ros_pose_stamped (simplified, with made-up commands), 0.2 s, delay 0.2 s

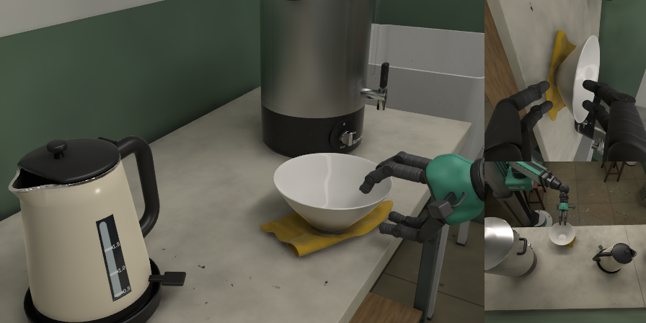R 439 -546 71, -7 -85 -52, -5 -52 85, 51, tips 18 -31 147, 18 35 147, -18 36 146, -18 -29 147. Camera 1111 -346 479, -74 -51 -44, -55 83 -3
pose: {position: {x: 0.4386, y: -0.5457, z: 0.0711}, orientation: {x: 0.871, y: -0.037, z: -0.019, w: 0.489}}
gripper: {position: 0.0507}
thumb: {thumb_x: 0.0185, thumb_y: -0.0314, thumb_z: 0.1465}
index: {index_x: 0.0184, index_y: 0.0352, index_z: 0.1469}
middle: {middle_x: -0.0184, middle_y: 0.0363, middle_z: 0.1460}
ring: {ring_x: -0.0184, ring_y: -0.0294, ring_z: 0.1466}

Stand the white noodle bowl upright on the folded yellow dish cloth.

pose: {position: {x: 0.4411, y: -0.5150, z: 0.0966}, orientation: {x: 0.840, y: -0.035, z: -0.022, w: 0.541}}
gripper: {position: 0.0565}
thumb: {thumb_x: 0.0185, thumb_y: -0.0361, thumb_z: 0.1461}
index: {index_x: 0.0184, index_y: 0.0362, index_z: 0.1469}
middle: {middle_x: -0.0184, middle_y: 0.0366, middle_z: 0.1461}
ring: {ring_x: -0.0184, ring_y: -0.0361, ring_z: 0.1469}
